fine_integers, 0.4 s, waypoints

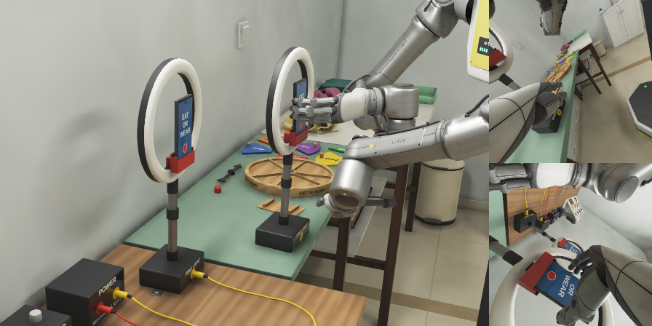R 561 -131 1130, 70 -71 -4, 71 70 -1, 81, tips 11 2 134, 25 100 136, 7 100 136, -12 100 131. L 523 20 861, -5 -15 -99, 31 94 -16, 39, tips 31 -105 101, 29 -155 105, 5 -166 110, -19 -157 105. Base. Camera 1189 1157 1490, -33 -88 -33, -94 34 4
56130,-13119,113025,6344,15235,-6184,8136,1069,226,13380,2480,9975,13555,667,9988,13551,-1162,9983,13125,52250,2020,86083,-4869,-30693,2439,3927,3052,-10495,10075,2904,-15512,10466,476,-16571,10956,-1894,-15683,10529,0,0,0

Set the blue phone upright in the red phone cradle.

52102,-9544,113025,6336,15164,-6161,8115,1051,225,13382,2474,10002,13549,662,10009,13552,-1168,10004,13124,52250,1977,86085,-4881,-30723,2306,3970,3073,-10497,10095,2899,-15411,10463,478,-16622,10973,-1887,-15637,10479,21,-4,-1
